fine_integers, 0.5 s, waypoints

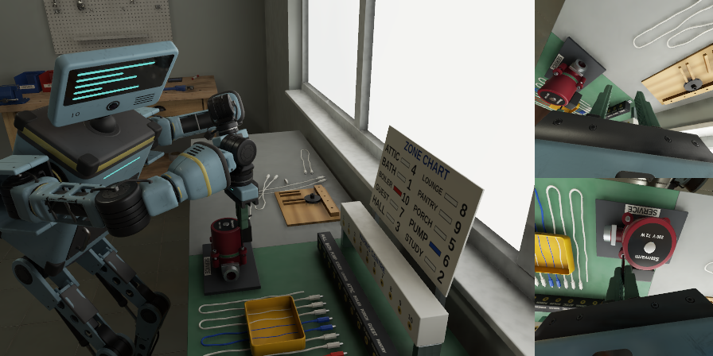R 564 -37 161, 0 0 -100, -75 67 0, 4. L 452 216 202, 31 -15 -94, 42 91 0, 40. Base. Camera 992 -971 737, -32 86 -40, 94 34 -4
56450,-3689,16106,12826,-28645,-22,436,45227,21567,20151,6021,27298,-1123,4049,0,0,0

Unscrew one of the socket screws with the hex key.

56578,-3823,16881,7963,-30332,-10,25,45305,21564,20110,6023,27317,-1121,4049,4,-15,2
